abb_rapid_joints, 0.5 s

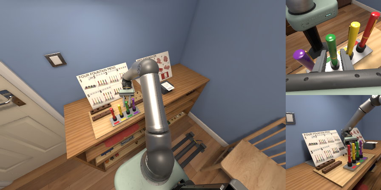R joints 26 48 21 89 6 100 -156, 444 -31 119, -74 42 -53, 50 87 0, 30. Torso joints 476. Base. Camera 1 107 689, 59 -37 -71, -53 -85 0
MoveAbsJ [26.3,47.8,20.7,88.8,6.3,99.7,-156.4], vmax, fine, tool0;
g_MoveTo 30.5;
Set_torso [476.3];
Set_base [0.0,0.0,0.0];

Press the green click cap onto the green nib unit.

MoveAbsJ [27.3,41.8,22.1,88.5,7.7,104.4,-154.8], vmax, fine, tool0;
g_MoveTo 45.5;
Set_base [0.0,0.2,0.0];
